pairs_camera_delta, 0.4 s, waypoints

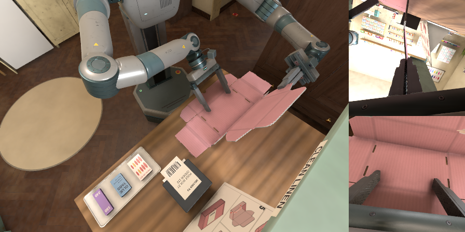R 189 -71 709, 53 77 36, -73 63 -26, 120. L 392 -103 586, -72 61 -32, 62 78 9, 3. Base. Camera 633, -6 -44 -89

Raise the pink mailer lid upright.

R: position x=+1 y=+5 z=+6 rotation rx=+0.4 ry=-0.2 rz=+1.1 | L: position x=-47 y=-40 z=+30 rotation rx=-21.9 ry=+20.5 rz=+7.2 grip=-3 | base forward=+0 left=+0 turn_left=+0.0
